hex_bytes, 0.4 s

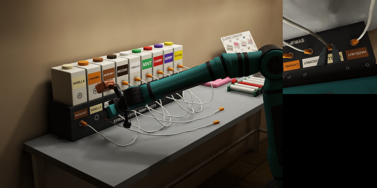R -171 609 1620, -62 56 55, -66 0 -75, 14. Camera 700, 0 30 95, 100 2 0

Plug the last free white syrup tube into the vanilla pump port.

7F980280C800800800FFF
